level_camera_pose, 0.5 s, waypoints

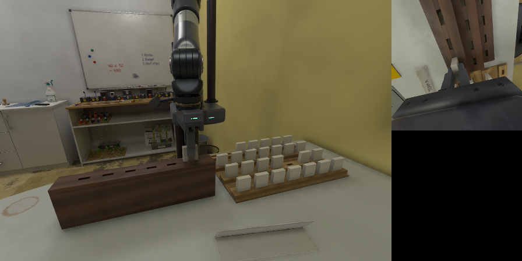R -22 209 441, 0 100 1, -27 -1 96, 12. Base. Camera 359, -1 32 95, 100 3 0
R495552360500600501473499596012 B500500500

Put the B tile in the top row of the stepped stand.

R495553360500600501473499596027
